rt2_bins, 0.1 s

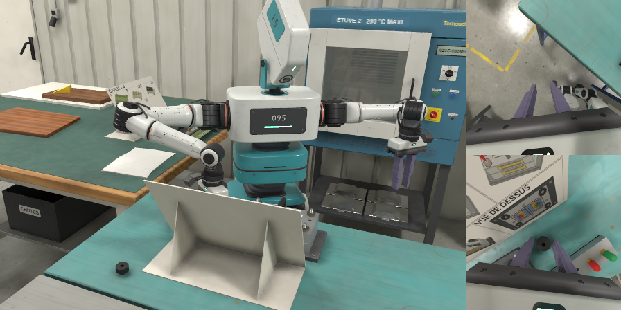R 349 -250 918, 0 0 -100, -94 -34 0, 49. L 310 399 1028, 0 0 -100, 28 -96 0, 36. Base. Camera 1473 -348 1622, -92 13 -37, 14 99 1

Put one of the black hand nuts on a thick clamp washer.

0 128 128 128 128 128 128 211 128 128 128 128 128 128 183 128 128 128
